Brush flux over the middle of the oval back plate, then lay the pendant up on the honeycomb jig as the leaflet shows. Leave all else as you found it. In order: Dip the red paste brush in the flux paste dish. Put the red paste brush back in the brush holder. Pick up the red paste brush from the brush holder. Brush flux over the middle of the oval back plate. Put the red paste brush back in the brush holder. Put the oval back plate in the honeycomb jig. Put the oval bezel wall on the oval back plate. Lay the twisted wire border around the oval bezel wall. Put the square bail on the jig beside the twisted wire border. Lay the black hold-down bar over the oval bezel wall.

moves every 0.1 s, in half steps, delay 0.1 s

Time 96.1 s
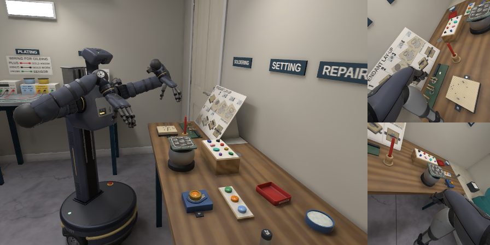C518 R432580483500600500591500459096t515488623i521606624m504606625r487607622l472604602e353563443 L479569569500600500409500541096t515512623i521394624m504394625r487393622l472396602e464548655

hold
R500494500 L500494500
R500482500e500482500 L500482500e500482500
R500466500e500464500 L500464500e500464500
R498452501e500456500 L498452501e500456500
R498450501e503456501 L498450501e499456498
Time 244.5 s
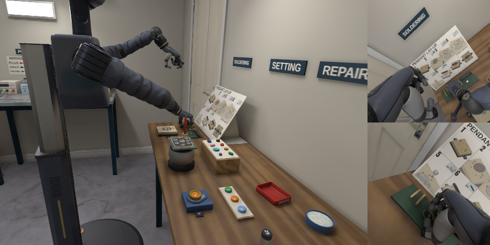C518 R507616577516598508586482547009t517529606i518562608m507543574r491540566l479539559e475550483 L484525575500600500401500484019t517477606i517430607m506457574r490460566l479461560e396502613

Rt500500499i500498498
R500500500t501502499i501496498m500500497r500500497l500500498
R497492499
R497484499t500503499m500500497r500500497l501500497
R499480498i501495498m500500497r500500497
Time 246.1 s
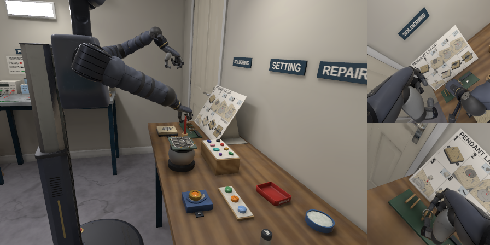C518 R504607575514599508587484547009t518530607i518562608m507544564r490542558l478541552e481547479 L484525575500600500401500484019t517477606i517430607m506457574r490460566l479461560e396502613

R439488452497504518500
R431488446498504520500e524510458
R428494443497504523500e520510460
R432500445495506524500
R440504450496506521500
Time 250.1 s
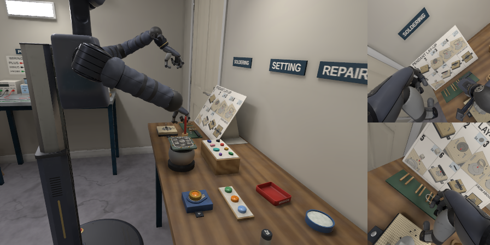C518 R502605559496600501595504530020t517522607i517571608m507544574r490540566l478539559e487548470 L484525575500600500401500484019t517477606i517430607m506457574r490460566l479461560e396502613

R573496513498510492500
R547496509499506494500
R524498505
R507500500501502497500
hold
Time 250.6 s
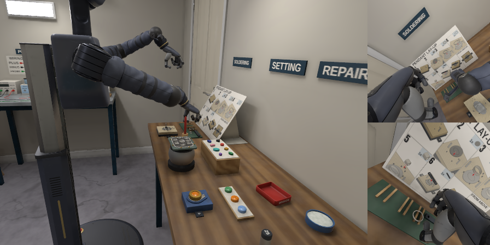C518 R514604561500600500597500525020t517522607i517571608m507544574r490540566l478539559e486546474 L484525575500600500401500484019t517477606i517430607m506457574r490460566l479461560e396502613

hold
R498514504500498500500
R498530508
R499534510e487504513
R498530508
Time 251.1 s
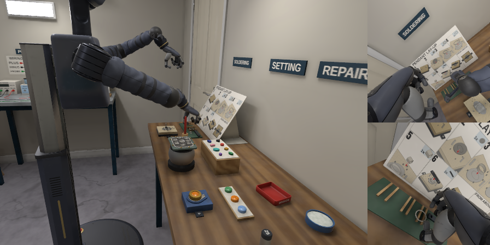C518 R514609563500600500597500526020t517522607i517571608m507544574r490540566l478539559e484547476 L484525575500600500401500484019t517477606i517430607m506457574r490460566l479461560e396502613

R500524504
R498520501
R500518500
R500516500
R500510500500498500500
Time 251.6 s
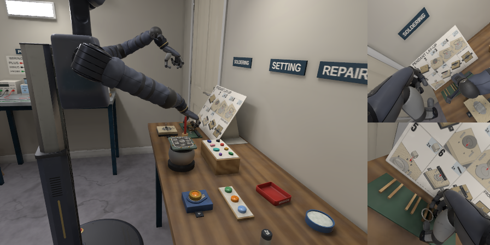C518 R514615563500600500597500526020t517522607i517571608m507544574r490540566l478539559e481549478 L484525575500600500401500484019t517477606i517430607m506457574r490460566l479461560e396502613

hold
hold
Rt500505500i500496500
Ri500495500
Ri500495500
Ri501495500
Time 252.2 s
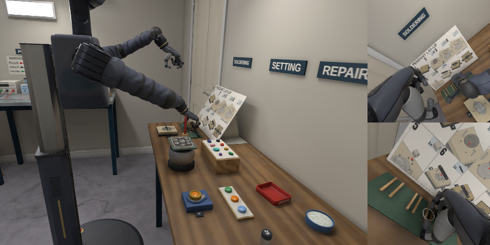C518 R514615563500600500596500527014t517526607i517567608m507544574r490540566l478539559e481549478 L484525575500600500401500484019t517477606i517430607m506457574r490460566l479461560e396502613

Rt500498500i500499500
Rt500501499i500498499m500500498r500500498l501500499
R500500500t500502498i500498498m500500497r500500497l501500497
R500492500t501504499i501496499m500500497r500500497
R500482500i501495499m500500497r500500497l501500497
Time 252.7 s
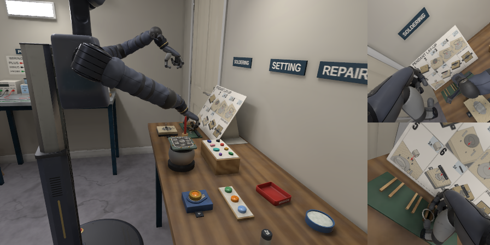C518 R514615563500600500596500527014t517526606i517566607m507544572r490540564l479539558e481549477 L484525575500600500401500484019t517477606i517430607m506457574r490460566l479461560e396502613

R500478500t500503499m500500497r500500497
R499476498m500500497r500500497l500500498
R499474498m500500497r500500497l500500498
R500472500
R500482500m500500497r500501498l500501498
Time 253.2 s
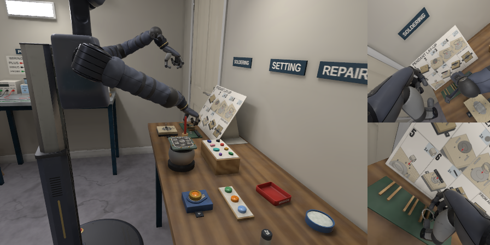C518 R514609563500600500596500527014t517526607i518566608m507544567r490540560l479539554e484546476 L484525575500600500401500484019t517477606i517430607m506457574r490460566l479461560e396502613

R500494500
hold
Rm500501499r500501499l500501499
R497498499
R481496495
R462496490500502500500
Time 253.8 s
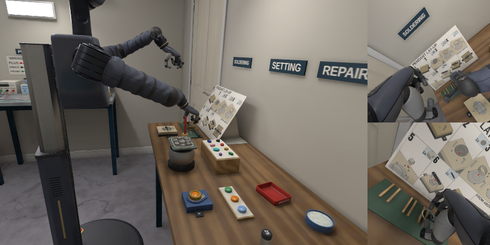C518 R512607563500600500596500527014t517526607i518566608m507545564r490542557l478541552e484547476 L484525575500600500401500484019t517477606i517430607m506457574r490460566l479461560e396502613

R440494485e506508487
R422490482500502500500e505508485
R411492479500502500500e498514489
R408498478500502500500e492518495
R411502479500504500500
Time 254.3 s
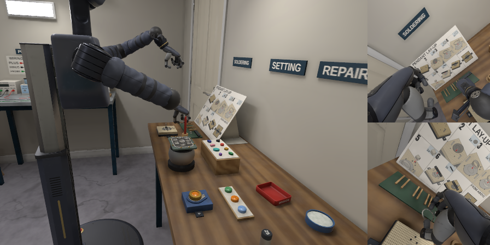C518 R491605558501600501597499525014t517526607i518566608m507545564r490542557l478541552e485550472 L484525575500600500401500484019t517477606i517430607m506457574r490460566l479461560e396502613

R419506481
R438508486
R460508491
R479504496
hold
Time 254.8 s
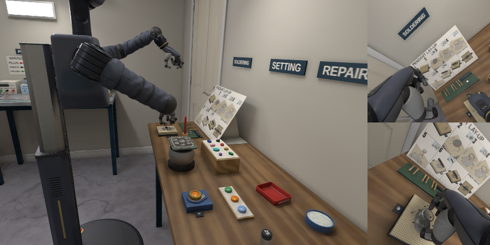C518 R476607554501600501597499523014t517526607i518566608m507545564r490542557l478541552e481555473 L484525575500600500401500484019t517477606i517430607m506457574r490460566l479461560e396502613

R499500498
hold
R500502500
R502510499
R502520499
R500520500
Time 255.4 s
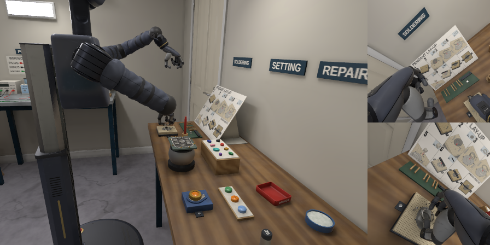C518 R476608554501600500597499523014t517526607i518566608m507545564r490542557l478541552e481556472 L484525575500600500401500484019t517477606i517430607m506457574r490460566l479461560e396502613

R500514500
R500510500e499498503
R499510498499502498500
R500506500
R500504500
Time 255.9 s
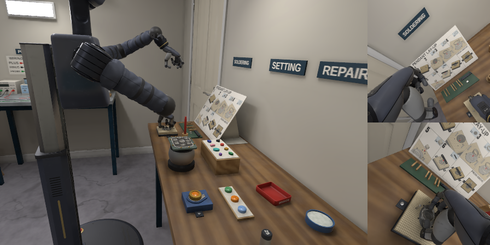C518 R476612554501600500597499523014t517526607i518566608m507545564r490542557l478541552e480556473 L484525575500600500401500484019t517477606i517430607m506457574r490460566l479461560e396502613

R502502499
Rt499502499i500496498r500501500
Rt500501500i500499500r500501500
Rt500499500i500501500r500499500
Rt500497500i500502500r500499500
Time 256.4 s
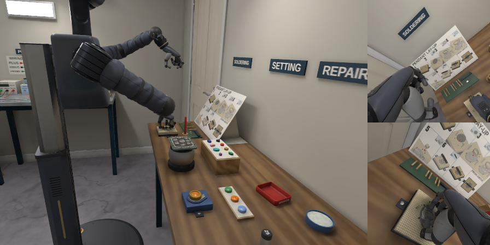C518 R476612554501600500597499523015t517525607i517566608m507545564r490541557l478541552e480556473 L484525575500600500401500484019t517477606i517430607m506457574r490460566l479461560e396502613

Rt500496501i500504500
Rt499496500i499506500m500499503r500500502l500499502
Ri499506500m500500506r500499504l500499503
Rt499498499i499503499m500500506
Rm500500506l501498503
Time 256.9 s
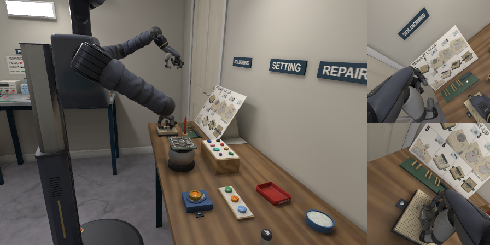C518 R477612554501600500597499523022t516521607i516573608m507544569r490540561l478540554e480556473 L484525575500600500401500484019t517477606i517430607m506457574r490460566l479461560e396502613

Rt500500499i500499500r500500502l501498503
Rt500501500m500499503l501499503
Rr500500502
Rr500500502
R500496500r500500502l500500501
R500482500r500500502
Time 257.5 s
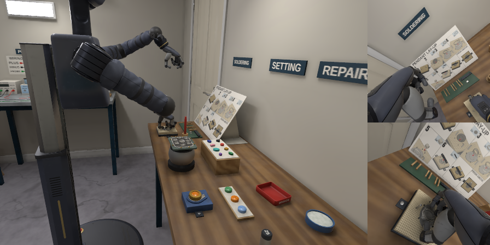C518 R476612554501600500597499523021t516522606i517572608m507543574r491540564l479538558e480556473 L484525575500600500401500484019t517477606i517430607m506457574r490460566l479461560e396502613

R506466499t501504500i501496500l500501501
R530462492t501505500i501495500l500501501
R557466487501502497500i501495500
R583474483503502493500i500497500e536474471
R597486479502500492500t500501500e538474466
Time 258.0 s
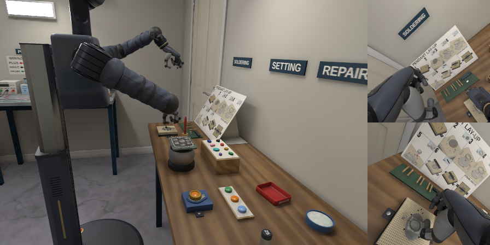C518 R491603551505600501597495522013t517527606i518566608m507543574r491540566l479539560e486551468 L484525575500600500401500484019t517477606i517430607m506457574r490460566l479461560e396502613

R602498479502500492500t500499500e531482463
R594506481502502492500t500500499i500497499m500500499r500500499l500500499e523490468
R570508484t500501500i500499500m499500500r499500500l501500500
R545506489502500496500t500502499i500498499l500500499
R525504495t500501500i500501500r500500501l500500501
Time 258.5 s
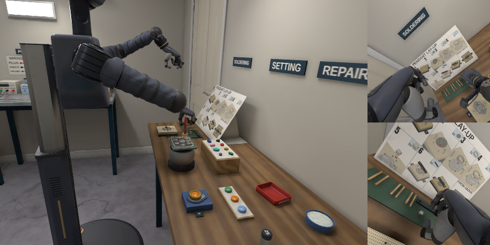C518 R511604547510600502597490521010t517528606i518564607m506543574r490540566l479539559e492548461 L484525575500600500401500484019t517477606i517430607m506457574r490460566l479461560e396502613

hold
Rt500500501
hold
R500502500
R502514503499498498500
R505526509499496498500
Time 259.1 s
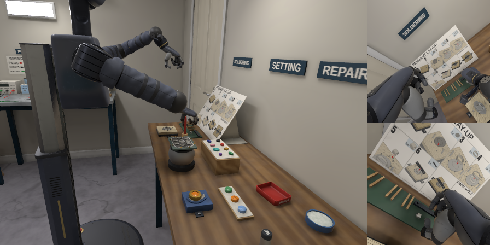C518 R512606548510599502597489522011t517529607i518565607m506543574r490540566l479539560e492549461 L484525575500600500401500484019t517477606i517430607m506457574r490460566l479461560e396502613

R506532510500494500500
R505530509500494500500
R503524505
R501520502
R502518499
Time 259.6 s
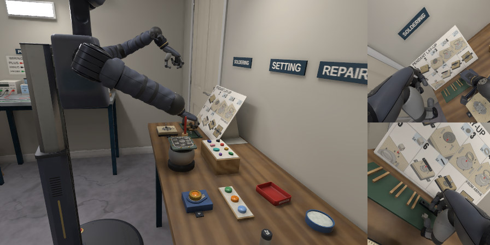C518 R513613550510599502596489525011t517529607i518565607m506543574r490540566l479539560e489552462 L484525575500600500401500484019t517477606i517430607m506457574r490460566l479461560e396502613

R500516500
R500508500
hold
hold
Rt500505500i500496501
R500500500
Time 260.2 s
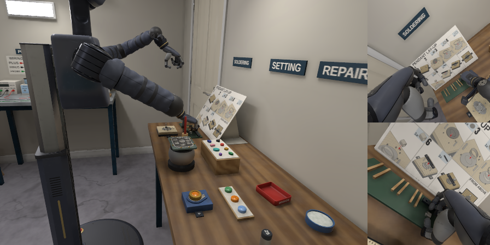C518 R513616550510599503596489525011t517529607i518565607m506543574r490540566l479539560e489553462 L484525575500600500401500484019t517477606i517430607m506457574r490460566l479461560e396502613

Ri500495500
R500500500i501494500
Ri501494500
Rt501502500i501494500
Rt500503500i500494500
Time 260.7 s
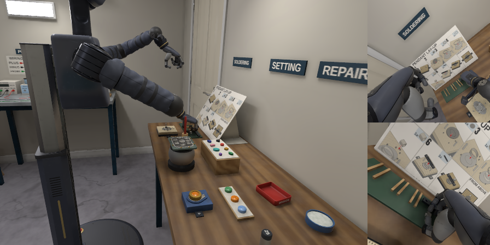C518 R513616550510599503596489525001t517534607i519557609m506543574r490540566l479539560e489553462 L484525575500600500401500484019t517477606i517430607m506457574r490460566l479461560e396502613

Rt500499499i500498499
Rt501502498i501496497m500501499r500500498l500500498
Rt501503497i501496496m501500497r500500497
R500496500t501505498i501496498r500500497l501500497
R499488498t500504498m500500497r500500497e507488500
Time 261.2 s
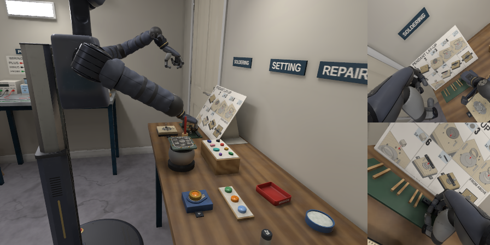C518 R513616550510599503596489525001t518533607i519556608m506543572r490540564l479539558e489553462 L484525575500600500401500484019t517477606i517430607m506457574r490460566l479461560e396502613

R497480499m500500497r500500497l501501497
R498478501m500500497r500500497
R500476500
R502470499i500495497m500500497r500501498l500500498
R500474500
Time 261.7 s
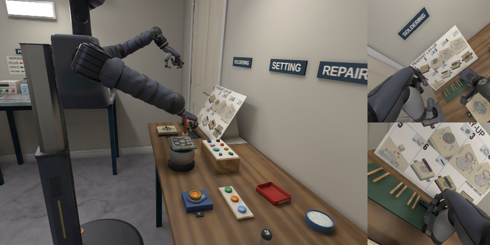C518 R513609550510599503596489525001t518534607i519556609m507543567r490540560l479540554e491550462 L484525575500600500401500484019t517477606i517430607m506457574r490460566l479461560e396502613

hold
Rm500501499r499501498l500501499
hold
hold
R481498504499500505500
R461496509498502508500
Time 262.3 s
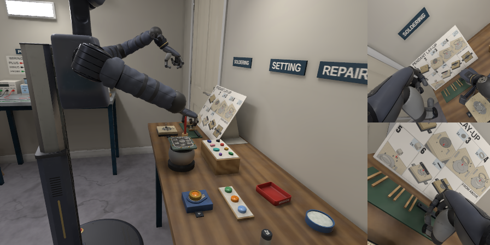C518 R512607550510599502596490525002t518534607i518556609m507544565r490542558l478541553e491549462 L484525575500600500401500484019t517477606i517430607m506457574r490460566l479461560e396502613

R439494515497502514500
R423494520496502516500e483502531
R420494522496502516500e481500535
R424494522496502516500
R441496514497502514500
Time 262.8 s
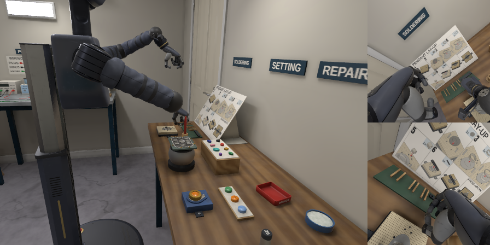C518 R491606555494600499597506523002t518534607i518556609m507544565r490542558l478541553e486550470 L484525575500600500401500484019t517477606i517430607m506457574r490460566l479461560e396502613

R461496509497500511500
R481498504499500505500
R494500501
hold
hold
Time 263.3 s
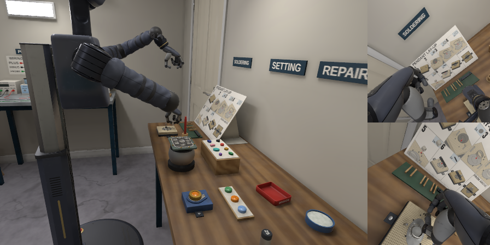C518 R486605556490599498597510523002t518534607i518556609m507544565r490542558l478541553e484551472 L484525575500600500401500484019t517477606i517430607m506457574r490460566l479461560e396502613

R502510499
R502520499
R500520500
R498516501
R500514500
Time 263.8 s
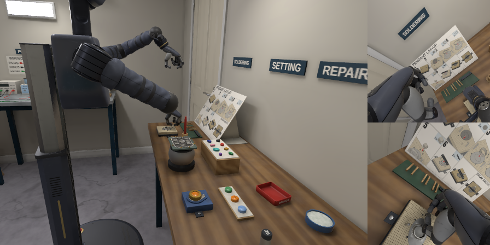C518 R486610556490599497597510523002t518534607i518556609m507544565r490542558l478541553e483553472 L484525575500600500401500484019t517477606i517430607m506457574r490460566l479461560e396502613

R500510500
R500506500
Rt500503498i501496498
Rt500501499i500499499
Rt500499500i500501500
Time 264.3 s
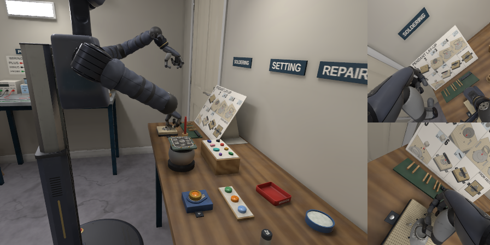C518 R486611556490599498597510523002t518534607i519556609m507544565r490542558l478541553e482553472 L484525575500600500401500484019t517477606i517430607m506457574r490460566l479461560e396502613

Rt500497500i500502500
Rt500496500i499504500
Rt500495500i499506500m500500501r500500501l500500501
Rt500499500m500499504r500498503
Rt500501500m500500506r500497504l500499502
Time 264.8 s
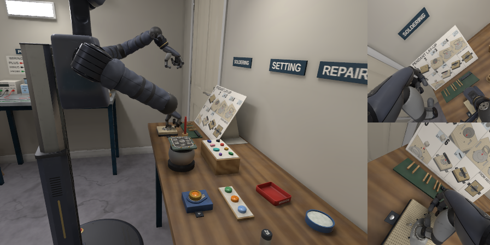C518 R486611556490599498597510523009t517529607i518563609m507543568r490540560l478541553e482553472 L484525575500600500401500484019t517477606i517430607m506457574r490460566l479461560e396502613

Ri500501499m500500506l501498503
Rm500500505r500500502l501498503
Rm500500502r500500502l500500502
Rm500500502l500500502
Rr500500502
R499496498t500497500i500503500l500500502
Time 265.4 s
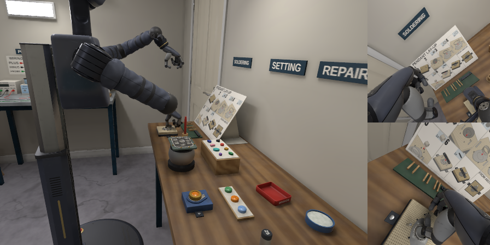C518 R486611556490599498597510523008t518530607i518563608m507543574r490539564l478539558e482553472 L484525575500600500401500484019t517477606i517430607m506457574r490460566l479461560e396502613

R501480497
R509464495r500501501
R536464486499500498500r500501501l501500501
R564472474500500496500r500501501e533476469
R591482462503500493500e541476452
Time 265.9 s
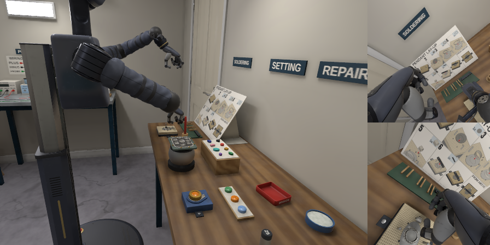C518 R496603552493600498597508523012t518527607i518566608m507544574r490540566l479539559e487550468 L484525575500600500401500484019t517477606i517430607m506457574r490460566l479461560e396502613

R606486455504500491500
R605492454502500492500
R595496460502500492500
R572498469
R548498479500500496500
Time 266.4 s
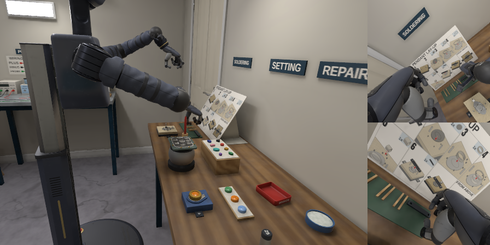C518 R520602542499600500597502523012t518527607i518566608m507544574r490540566l479539560e495546455 L484525575500600500401500484019t517477606i517430607m506457574r490460566l479461560e396502613

R524500490
hold
hold
hold
hold
R497518511
